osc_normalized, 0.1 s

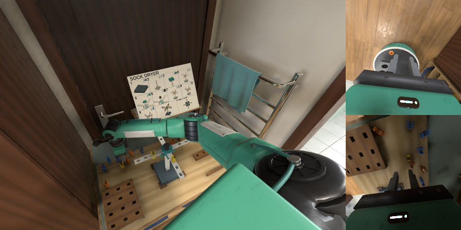R 647 -119 949, -1 1 -100, 97 -23 -1, 28. L 5 402 704, 0 0 -100, 100 3 0, 30. Base. Head -38 42. Camera 120 -51 1657, 59 -46 -66, -61 -79 0

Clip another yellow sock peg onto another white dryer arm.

[0.038, 0.034, -0.082, -0.001, -0.002, -0.005, 0.48, 0.000, 0.000, 0.000, 0.000, 0.000, 0.000, 0.45, 0.000, 0.000, 0.000, 0.000, 0.000]
